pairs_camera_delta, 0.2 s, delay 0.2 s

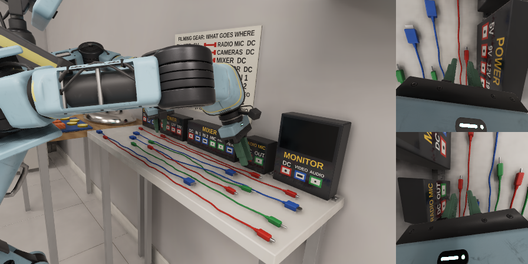R 144 81 735, 35 92 18, -54 35 -77, 24. L -162 -15 1059, -5 79 62, 89 -25 39, 25. Base. Camera 309, 5 -97 -25

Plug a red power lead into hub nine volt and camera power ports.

R: position x=+12 y=+18 z=+2 rotation rx=-0.1 ry=+1.6 rz=+0.0 | L: position x=+8 y=+11 z=+16 rotation rx=+0.2 ry=-0.4 rz=+1.5
